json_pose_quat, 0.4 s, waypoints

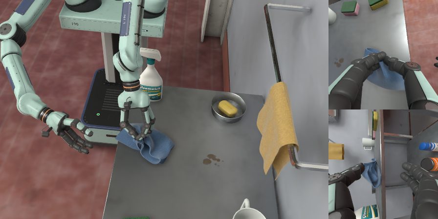R 802 13 894, 38 90 -21, -8 -19 -98, 100, tips 0 -62 176, 15 60 178, -15 60 178. L 813 219 984, 47 19 -86, 0 -98 -22, 0, tips 0 11 176, 15 -1 177, -15 -20 179. Camera 1562 323 2033, -64 -2 -77, -8 100 5
{"right": {"position": [0.802, 0.013, 0.894], "rotation": [0.617, -0.762, 0.155, -0.123], "gripper": 0.100, "thumb": [0.000, -0.062, 0.176], "index": [0.015, 0.060, 0.178], "middle": [-0.015, 0.060, 0.178]}, "left": {"position": [0.813, 0.219, 0.984], "rotation": [0.106, -0.965, 0.027, -0.238], "gripper": 0.000, "thumb": [0.000, 0.011, 0.176], "index": [0.015, -0.001, 0.177], "middle": [-0.015, -0.020, 0.179]}}

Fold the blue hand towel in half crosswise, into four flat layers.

{"right": {"position": [0.801, 0.013, 0.894], "rotation": [0.617, -0.762, 0.154, -0.123], "gripper": 0.099}, "left": {"position": [0.819, 0.200, 0.968], "rotation": [0.098, -0.963, 0.060, -0.242], "thumb": [0.000, 0.007, 0.175], "index": [0.015, 0.000, 0.177], "middle": [-0.015, -0.015, 0.177]}}
